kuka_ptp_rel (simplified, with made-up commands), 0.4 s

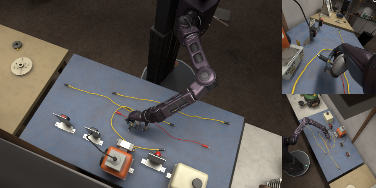R joints 96 29 113 87 -139 -33 98, 171 -661 73, 4 -41 -91, -99 -11 0, 0, tips 14 30 90, 16 46 91, 6 37 56, -8 35 49, -18 35 44. Torso joints 635. Base. Camera 418 -891 1197, -27 32 -91, 74 67 2

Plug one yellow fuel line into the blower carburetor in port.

PTP_REL {A1 4.46, A2 3.81, A3 3.98, A4 2.05, A5 0.88, A6 12.40, A7 -13.16}
SET_torso({t1 2.7})
